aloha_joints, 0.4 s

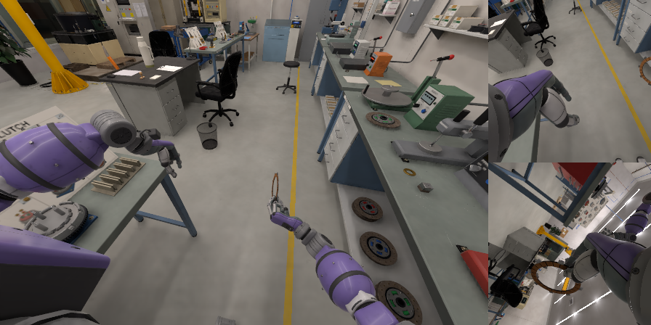R joints 21 14 -34 54 -29 48 -45, 478 -19 851, 95 32 3, -33 94 7, 0, tips 15 40 124, 22 52 126, 7 52 125, -10 43 56. L joints 18 71 -14 113 65 -68 48, 399 336 1027, -14 -30 -94, -95 -23 22, 22, tips 15 -21 125, 15 -72 125, 6 -44 74, -10 -40 66. Torso joints 539. Base. Head 14 45. Camera 84 19 1437, 69 17 -70, 24 -97 0
[0.322, 1.247, -0.238, 1.974, 1.141, -1.189, 0.830, 0.23, 0.015, -0.021, 0.125, 0.015, -0.072, 0.125, 0.006, -0.044, 0.074, -0.010, -0.040, 0.066, 0.373, 0.249, -0.601, 0.946, -0.504, 0.838, -0.792, 0.00, 0.015, 0.040, 0.124, 0.022, 0.052, 0.126, 0.007, 0.052, 0.125, -0.010, 0.043, 0.056, 0.539, 0.000, 0.000, 0.000, 0.240, 0.779]

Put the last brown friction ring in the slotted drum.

[0.121, 1.677, -0.295, 2.058, 1.184, -0.730, 0.773, 0.23, 0.015, -0.021, 0.124, 0.014, -0.072, 0.125, 0.006, -0.044, 0.074, -0.010, -0.041, 0.066, 0.372, 0.249, -0.600, 0.947, -0.504, 0.837, -0.792, 0.00, 0.018, 0.071, 0.108, 0.019, 0.035, 0.118, 0.005, 0.038, 0.117, -0.010, 0.043, 0.056, 0.539, 0.000, 0.000, 0.000, 0.240, 0.779]
